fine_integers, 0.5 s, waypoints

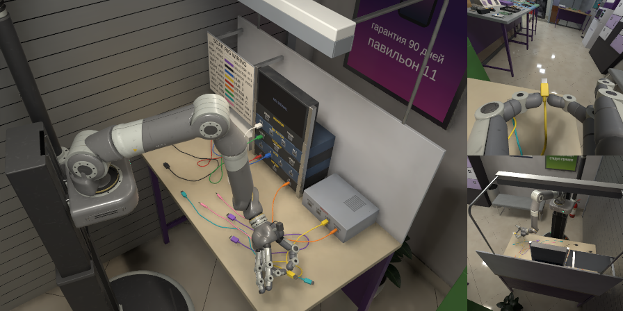R 563 -366 122, 20 -86 -47, -95 -29 13, 8, tips 0 -17 158, 30 105 172, 0 14 160, -30 99 175. Camera 146 -994 1338, 25 68 -69, 94 -35 0
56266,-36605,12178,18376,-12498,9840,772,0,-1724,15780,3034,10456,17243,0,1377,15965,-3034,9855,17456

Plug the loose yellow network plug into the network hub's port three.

61669,-32919,22619,19119,-11417,10605,0,0,-1124,15493,3034,10817,17026,0,465,15575,-3034,9428,17633
